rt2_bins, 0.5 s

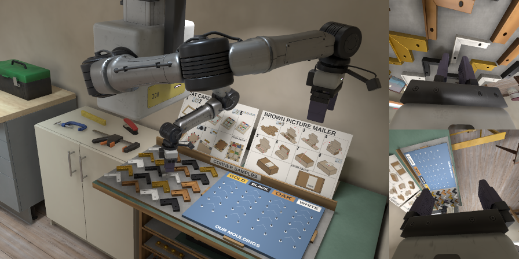R 584 -35 589, 0 0 -100, 0 -100 0, 94. L -35 209 63, 0 0 -100, 71 -70 0, 24. Base. Camera 732 -906 902, -46 78 -43, 84 53 7

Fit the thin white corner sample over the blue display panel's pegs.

0 128 128 128 128 128 128 0 128 125 115 128 128 128 189 128 128 128
